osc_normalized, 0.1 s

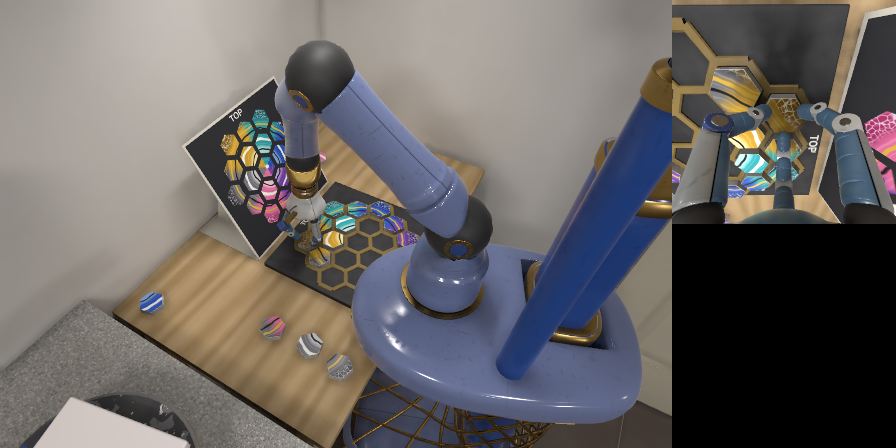R 372 -174 43, 1 1 -100, 63 -78 0, 34, tips 0 -25 147, 22 13 148, -21 12 147. Base. Camera 168 542 892, 12 -66 -74, -99 -17 -1

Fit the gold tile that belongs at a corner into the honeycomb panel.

[0.000, 0.000, 0.000, 0.000, 0.000, 0.000, 0.73, 0.000, -0.029, 0.007, 0.031, 0.021, 0.009, -0.032, 0.021, 0.010, 0.000, 0.000, 0.000]
